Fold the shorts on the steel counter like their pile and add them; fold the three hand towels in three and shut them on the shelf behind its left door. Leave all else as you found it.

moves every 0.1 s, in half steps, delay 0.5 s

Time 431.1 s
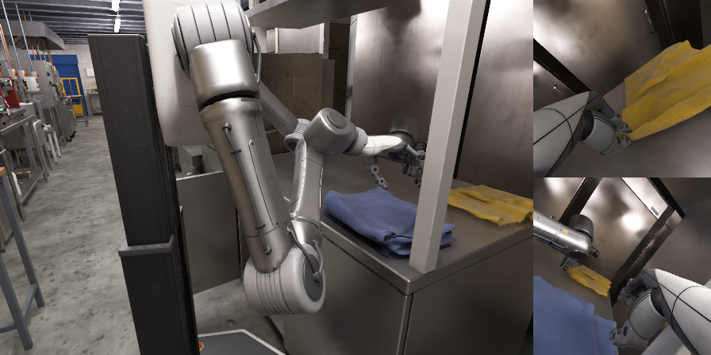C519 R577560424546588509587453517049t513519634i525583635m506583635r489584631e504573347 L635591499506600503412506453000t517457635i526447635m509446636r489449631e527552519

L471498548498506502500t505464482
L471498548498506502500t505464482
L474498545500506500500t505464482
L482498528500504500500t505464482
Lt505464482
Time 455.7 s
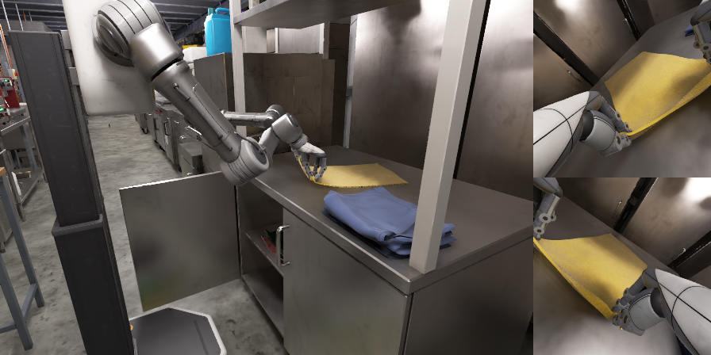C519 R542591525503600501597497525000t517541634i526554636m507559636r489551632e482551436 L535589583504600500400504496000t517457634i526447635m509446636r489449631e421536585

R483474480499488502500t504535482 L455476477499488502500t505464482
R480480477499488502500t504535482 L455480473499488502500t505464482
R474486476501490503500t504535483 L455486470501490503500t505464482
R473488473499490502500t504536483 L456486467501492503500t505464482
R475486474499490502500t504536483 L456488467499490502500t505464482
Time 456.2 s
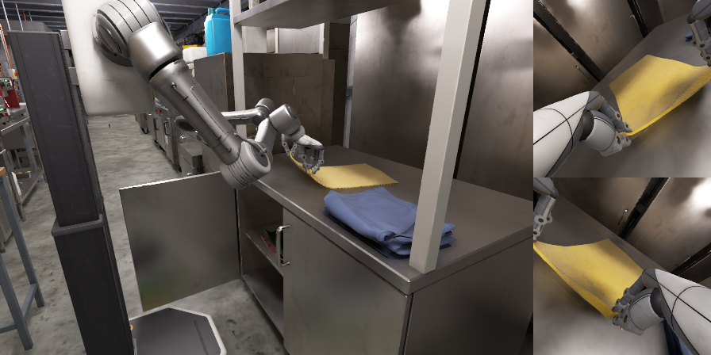C519 R538583520502600501594498534000t517541634i526555636m507559636r489551632e483551430 L524582577503600501401503485000t517457634i526447635m509446636r489449631e411540587

R475486474499490502500t504535483 L455488468498490504500t505464482e481512493
R475488474499490502500t504535483 L455488468501490503500t505464482e483510494
R474488476499490502500t504535483 L455488468501490503500t505464482
R472488475499492502500t504536483 L456488467499492502500t505464482
R467490472499494502500t504536483 L455492468499494502500t505464482
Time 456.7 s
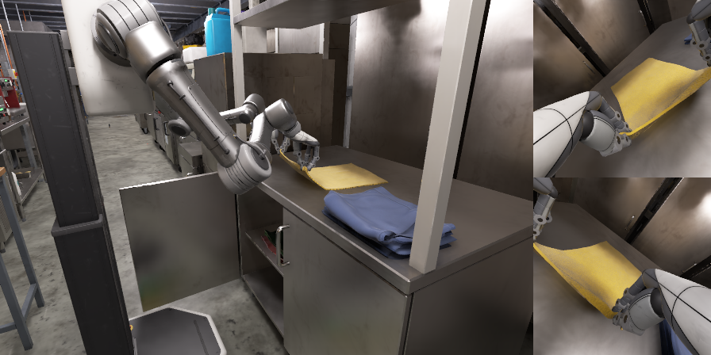C519 R532578514501600501590499544000t517541634i526555636m507559636r489551632e484551421 L512578569502600500403502476000t517457634i526447635m509446636r489449631e403545585

R462492469499496502500t504535483 L455494468501496503500t505464482
R457496469t504535483 L454496468t505464482
R456496471500498500500t504535483e485504472 L453496469t505464482
R455496470t504536483 L453498469t505464482
R455496470t504535483 L453496469t505464482
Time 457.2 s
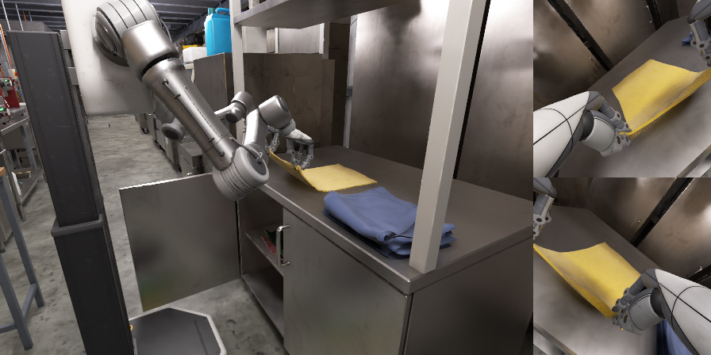C519 R526575508500600501586500551000t517541634i526555636m507559636r489551632e482551413 L501575561501600500406501467000t517457634i526447635m509446636r489449631e397550582

R455496470t504535483 L453496469500498500500t505464482
R455498470t504535483 L453498469t505464482
R457496469498498499500t504535483 L454498468t505464482e478508491
R460498473t504535483 L458498472t505464482
R475498483499498502500t504535483 L476498486t505464482
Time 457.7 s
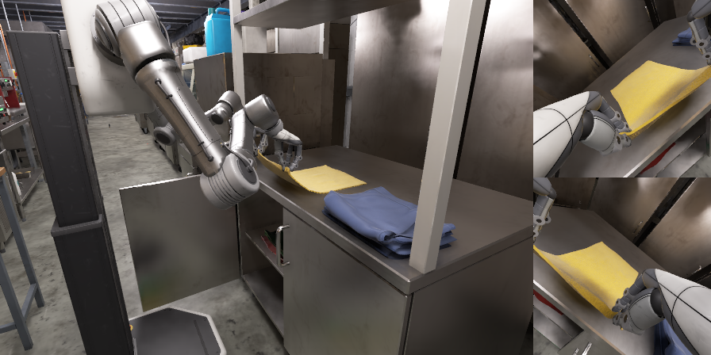C519 R514574500500600501585500553000t517541635i526555636m507559636r489551632e477553405 L488574553501600500406501466000t517457634i526447635m509446636r489449631e389554579

Rt504536483 L491498495t505464482
Rt504536483 Lt505464482
Rt504535483 Lt505464482
Rt504535482 Lt505464482
Rt504535482 L496498498t505464482
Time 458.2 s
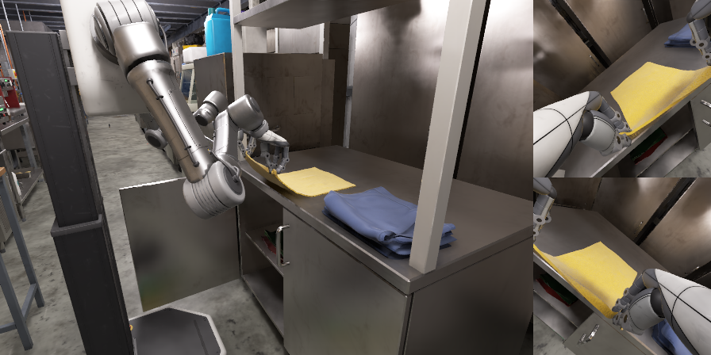C519 R503574492500600500585500553000t517541634i526555636m507559636r489551632e470555398 L477574545501600500406501465000t517457634i526447635m509446636r489449631e382557576

R495498497t504536482 L495498497t505464482
R487498491t504535483 L485498490499498502500t505464482
R477498484t504535483 L477498484t505464482
R472496479t504535483 L471498481t505464482
R472494479t504535483e490498484 L471498481t505464482
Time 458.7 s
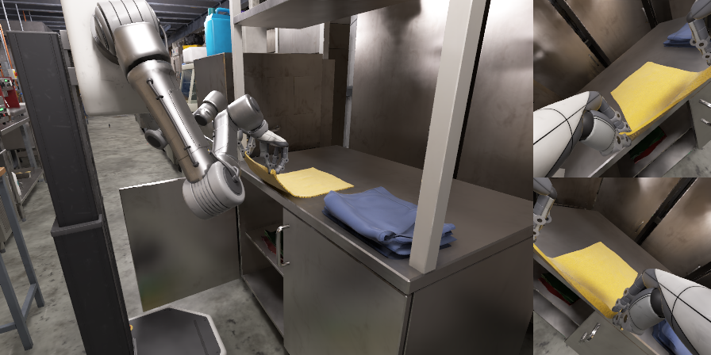C519 R503574492499600500584500554000t517541634i526555636m507559636r489551632e469555397 L477573545500600500406501465000t517457634i526447635m509446636r489449631e381557575

R471496481498500499500t504535483e492498485 L471498481t505464482
R475498483t504535483 L475498483t505464482
R487498491t504535483 L485498490t505464482
Rt504535483 Lt505464482
R498498499t504535483 Lt505464482
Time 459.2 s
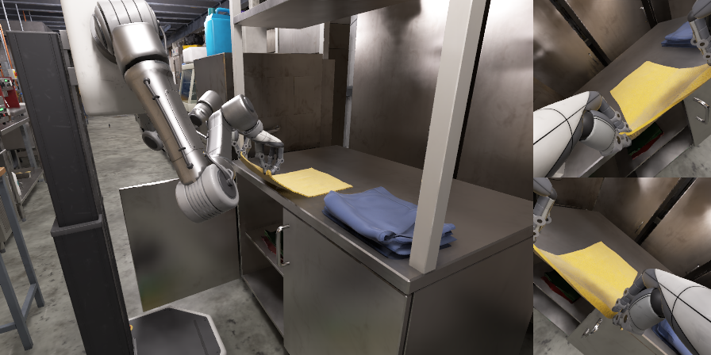C519 R498573489500600501584500554000t517541634i526555636m507559636r489551632e467556394 L472573542500600500407500464000t517457634i526447635m509446636r489449631e379558573

Rt504535483 Lt505464482
Rt504535483 Lt505464482
Rt504535483 Lt505464482
Rt504535483 L496498500t505464482
R499500497t504535483 Lt505464482
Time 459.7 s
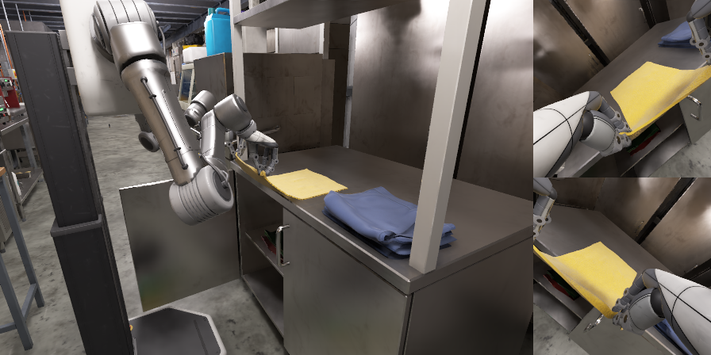C519 R495573486500600500584500554000t517541634i526555636m507559636r489551632e465556392 L468573539500600500406500465000t517457634i526447635m509446636r489449631e376559571

Rt504535483 L497500501t505464482
Rt504535483 Lt505464482
Rt504535483 Lt505464482
Rt504535483 Lt505464482
R507496504498498504500t504535483 L509498505500500504500t505464482
R523494512494498508500t504535483 L525494513497500510500t505464482
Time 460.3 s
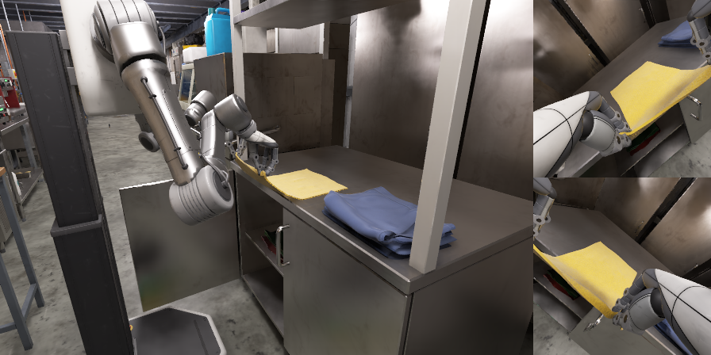C519 R495573486500600500584500554000t517541634i526555636m507559636r489551632e464556391 L468573539500600500406500465000t517457634i526447635m509446636r489449631e376559571

R538494517492500512500t504535483 L537492516495500515500t505464482
R542492519491500513500t504536483 L540492518495500515500t505464482
R538494517492500512500t504536483 L540496518495500513500t505464482
R534498517492500512500t505536483 L536500518495500513500t505464482e548486511
R534504517492500512500t505536482 L534506517495500513500t505464482e544484511
R536510518493500510500t505536482i493478489 L534510517495500511500t505464482e539486506
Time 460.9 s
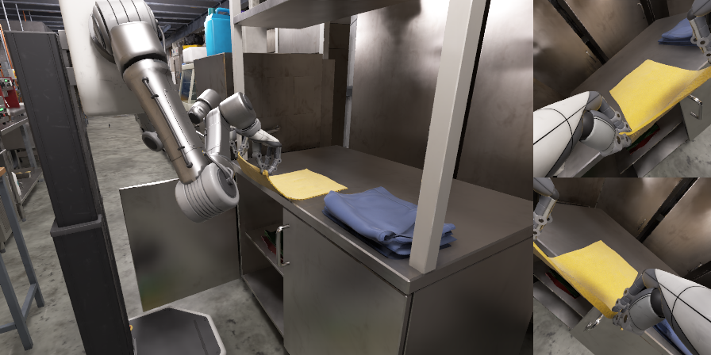C519 R498573488496600497584505554000t517541634i526555636m507559636r489551632e467555394 L471573541495600498407495465000t517457634i526447635m509446636r489449631e380559572

R536512518493500510500t505536482 L536512518495500511500t505464482
R536514518495500511500t505536482 L535512520496500512500t505464482
R536512518495500511500t505536482m498487494 L535514520497500510500t505464482
R534514517494500508500t505536482 L534514517497500510500t505464482
R532518516494500508500t505536482 L532516516495498511500t505464482
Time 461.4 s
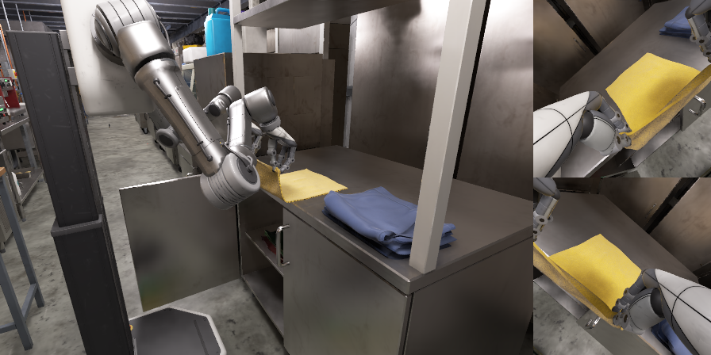C519 R508573493484598489583519553000t517541635i526555636m507559636r489551632e478552403 L482573545481598493408480466000t517457634i526447636m509446636r489449631e394556574

R529522513493500510500t505536482 L528524516495498511500t505464482
R527526514493500510500t505536482i492479490 L526528515497500510500t505464482
R527528514495500509500t505536482 L526528515497500510500t505464482
R528528512495500509500t505536482 L527526514497500510500t505464482
R528528512494500508500t505537482i492479490m501486494 L527528514496500512500t505464482
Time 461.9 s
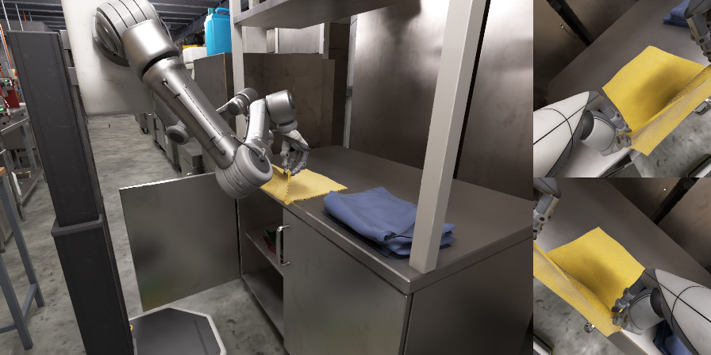C519 R518578498474595483580531551000t517541635i527554636m505559636r489551632e484549412 L491578550470595489411468467000t517457634i526447636m509446636r489449631e404552574

R525530513494500508500t505537482 L524530514496500512500t505464482
R523532512493500510500t505537482 L522534514495500509500t505464482
R521534511493500510500t505538482 L519534512495500509500t505464482
R520534510494500508500t505538482 L517534511497500510500t505464482
R512524506496500504500t505538482 L512526506498500508500t505464482
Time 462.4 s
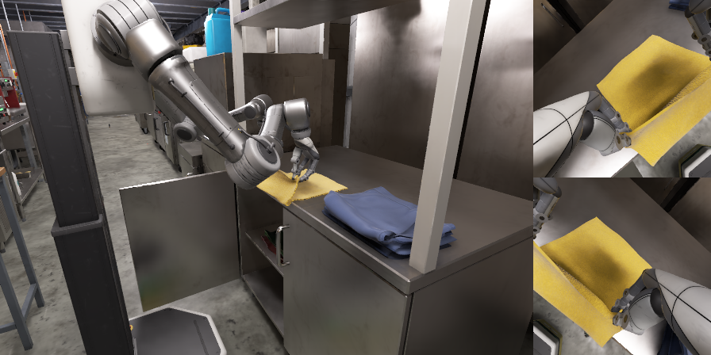C519 R525585501464591477576542549000t517540635i527554636m505559636r489551632e489547419 L499585554460590485415457468000t517457634i526446636m509446636r489449631e412549574

R504510500499500502500t505538481i492478489 L505510503t505464482
Rt505538481m496485492 Lt505464482
Rt505538481 L496498500t505464482
Rt505538481 Lt505464482
Rt505538481 Lt505464482
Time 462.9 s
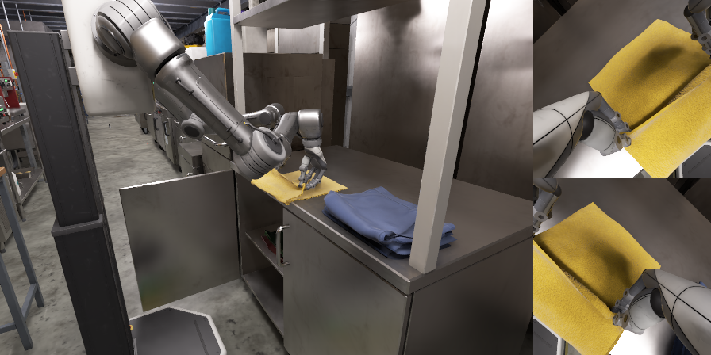C519 R531594504456585471572553546000t517540635i527554636m509558637r489551632e493544428 L505594557450585481421447470000t517457634i526446636m509446636r489449631e421545572

Rt505538481 Lt505464482
R499500493t505538481m503487493 L500498496t505464482
R497500483498500499500t505538481 L505500487501500498500t505464482
R498500481t505538481 L505500487t505464482
Rt505538481 L501498494t505464482
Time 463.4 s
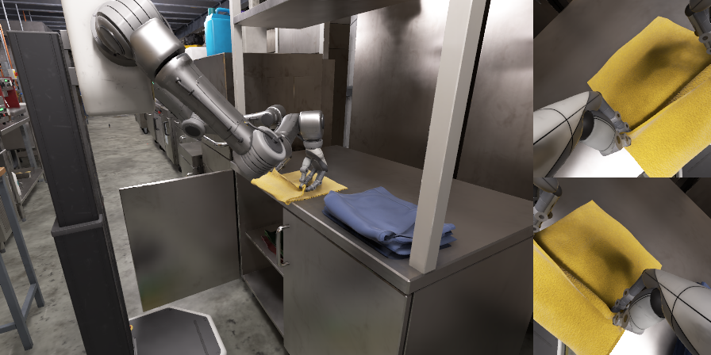C519 R531595504456585472571553546000t517540635i527554636m503557636r489551632e493543429 L505595557450585481421447470000t517457634i526446636m509446636r489449631e422545571

Rt505538481 Lt505464482
R498498499t505538481 Lt505464482
Rt505538481 Lt505464482
Rt504533485i494482492m497490495r500502500 Lt504470485i494517492m497510494r500497500
Rt501515494i498499499m498500498r500511501 Lt501488494i498501499m498498497r500489501
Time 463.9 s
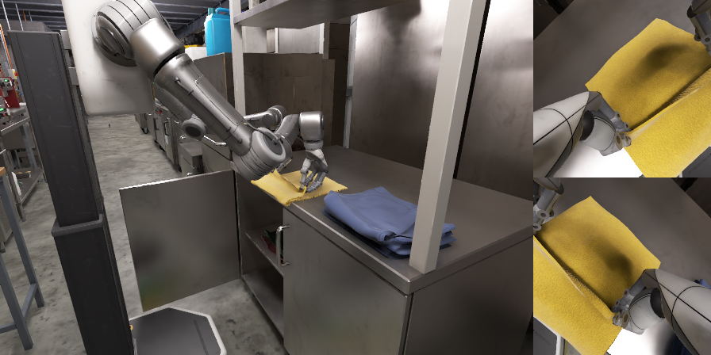C519 R532595502456585471572553546000t517541635i527554636m509557636r489551632e492544427 L506595555451585481421447470000t517457634i526446636m509446636r489449631e423545570

Rt499495499i500512500m499512500r500516501 Lt498508499i498487500m499487499r500484501
Rt498488499i500515499m499515499r500517499 Lt498514501i499484501m499488500r500483500
Rt498485500i499516499m498512499r500511499 L498498499t497517501i499481499m499484500
Rt499491500i499509499m499505499 Lt498510501i499492499m499492500r500494499
Rt500498500i500502500 Lt500503500i499499499
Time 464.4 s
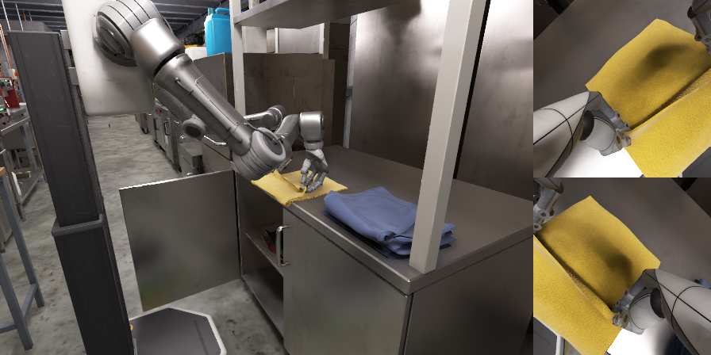C519 R532595502456585471572553546000t517540635i525555636m508558637r489553632e492544427 L506595555451585481420447470000t517457634i527446636m508445636r489447631e423545570

Rm500499500 Lt500499500
Lm500501500
Ri500499500
hold
hold
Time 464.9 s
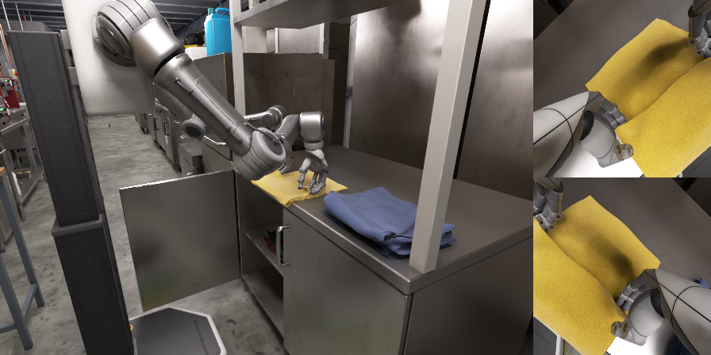C519 R532595502456585471572553546029t515528634i524574635m506573635r489572631e492544427 L506595555451585482421447470030t515472634i525426635m506427635r489428631e423545570

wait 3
R512494506501500498500t500497500i500503500m500503500r500503500 L512494506501500498500t500502500i500498500m500498500r500498500
R528490516t499494500i500506500m500506500r500507500 L527490514t499506500i500494500m500494500r500494500
R535488520504500497500t499493500i500507500m500507500r500508500 L534488517502500496500t499508500i500493500m500492500r500493500
R535488520504502496500i500505500r500505500 L535488515503500495500
R532486516506502492500 L531486514503500490500
R529482517508500488500e516484508 L529482513505500487500r500499500
R526482515507500486500 L527480514505500485500
R528480516510500485500 L528480512506500483500
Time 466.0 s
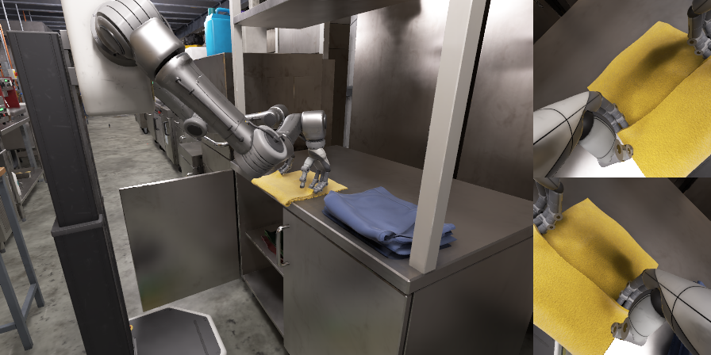C519 R535594503456585471572552546033t515526634i525575635m506575635r489576631e494542429 L509594557451585482420448470032t515473634i524425635m506425635r489424631e426543570

R529482517511500483500 L528482512507500481500
R529482517511500483500 L529482513507500481500
R529482514511500483500 L527482514507500481500
R527482514510500485500 L525482513506500483500
R515488510507500490500 L514490507504500488500
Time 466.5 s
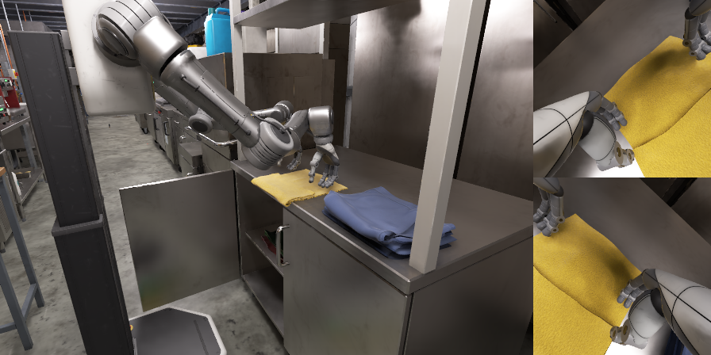C519 R544591508463590476576544548043t514521634i525580635m506580635r489581632e498538432 L519591561459590485416456468043t514479634i524420635m506420635r489419631e430540570

hold
hold
hold
R507504504502500496500 L507502504502500496500
R518510509504500493500 L518508509504500493500
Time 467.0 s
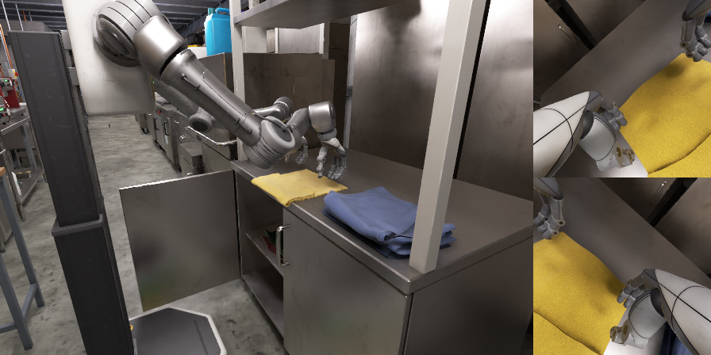C519 R553587513476596485581528552043t514521634i525580635m506580635r489581632e498538432 L528587565474596491410472466043t514479634i524420635m506420635r489419631e430539572

R523512512505500491500 L522512514503500490500
R523512512505500489500 L522512514503500490500
R523512512505500489500 L522512514505500489500e512490499
R521512511505500489500 L521510511505500489500
R521512511507500490500 L521510511504500488500
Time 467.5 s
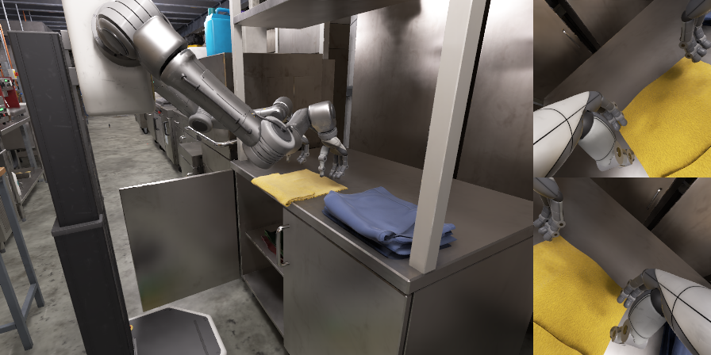C519 R555587514479597487582525552043t514521634i525580635m506580635r489581632e498538432 L529587565477597491409475466043t514479634i524420635m506420635r489419631e430539571

R521512513507500490500 L521512511503500490500
R518514509505500491500 L517516511503500490500
R512520506504500493500 L512518506502500492500
R507524504503500495500 L507524504503500495500
R502526501502500496500 L501526503503500495500
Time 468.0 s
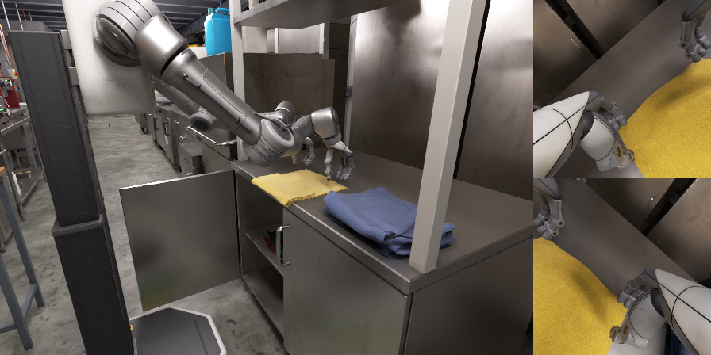C519 R562591518487599491583516553043t514521634i525580635m506580635r489581632e498538435 L537591569485599495408484465043t514479634i524420635m506420635r489419631e432538571

R500516500 L497518501
R498504499
hold
hold
hold
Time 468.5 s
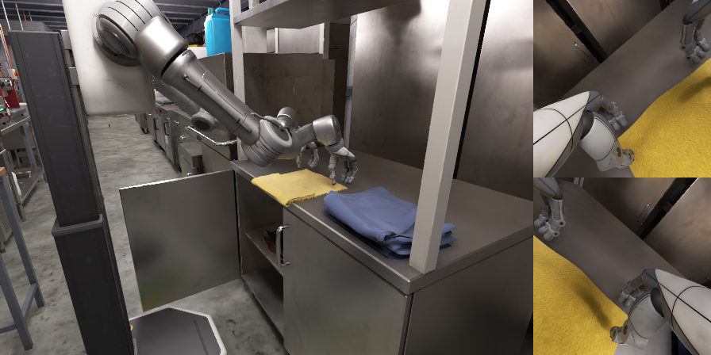C519 R567596520493600495584508554043t514521634i525580635m506580635r489581632e497538438 L542596572492600497407491465043t514479634i524420635m506420635r489419631e433538569

R496500498 L498502499
R496504498 L496504498
R498504499 L496504498
R496506498 Li501499500
R496506498500500500500 L497504501
R496504498
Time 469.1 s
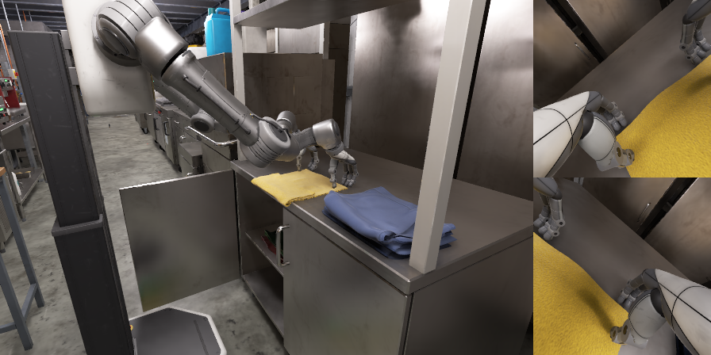C519 R567599521494600495584508554043t514521634i525580635m506580635r489581632e496539438 L542599572493600498407493465043t514479634i524420635m506420635r489419631e433539568

hold
hold
L496504498
Lt500499500i500498501
Lm501499501
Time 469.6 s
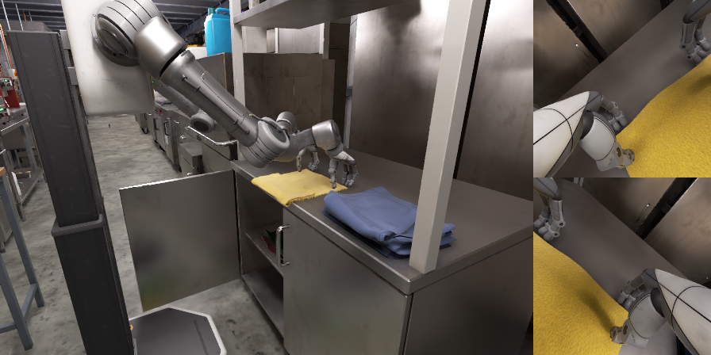C519 R567599521495600496584506554043t514521634i525580635m506580635r489581632e496539438 L542599572494600498407494465043t514479634i525420635m506420635r489419631e433539568

Ri501501500
Rt501503500i500497500m500497500r500496500 Lt501496500i500502500m500503500r500503500
R495506497t501505500i500496500m500495500r500495500 L493504496t501495500i500505500m500505500r500505500
R491504495r500495500 L491502495t501495500i500505500m500505500
R489504495t501504500i500496500m500495500r500495500 L490502497t501495500i500505500m500505500r500505500
R489504495i500496500m500495500r500495500 L490504497t501496500i500505500m500505500r500505500
R491504495t500503500i500496500m500495500r500495500 L491504495t501496500i500505500m500505500r500505500
R491504495t500503500i500496500m500495500r500495500 L491504495t501496500i500506500m500505500r500505500
R491504495t500503500i500496500m500495500r500495500 L490504497t501496500i500506500m500506500r500505500
R491504495t500503500i500496500m500495500r500494500 L490504497t501496500i500506500m500506500r500505500
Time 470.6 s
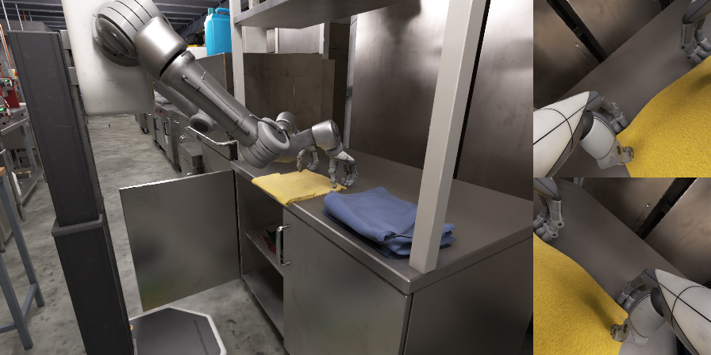C519 R567599521495600496584506554035t514525634i525578635m506576635r489576631e495540438 L541599571494600498407494465034t514474634i525424636m507424635r489424631e432539568

R491504495t500503500i500496500m500495500r500494500 L490504497t501496500i500506500m500506500r500505500
R491504495t500503500i500496500m500495500r500494500 L490504497t501496500i500506500m500506500r500505500
R492504494t500503500i500496500m500495500r500494500 L490504497t501496500i500506500m500506500r500505500
R492504494t500503501i500495500m500495500r500494500 L491504495t501496500i500507499m500506499r500505500
R491504495t500503500i500495500m500494499r500494500 L490504497t501495500i500507499m500506499r500505500
